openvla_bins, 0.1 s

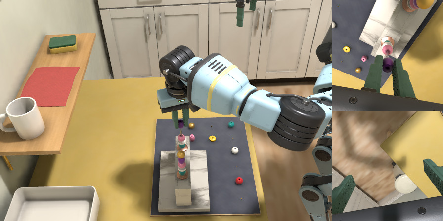R 283 -338 1312, 7 72 69, -50 62 -60, 110. L 42 34 1058, 6 72 69, -96 22 -14, 17. Camera 974, -7 -72 -69

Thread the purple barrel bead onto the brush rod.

128 128 128 128 128 128 255 128 130 130 128 128 128 0
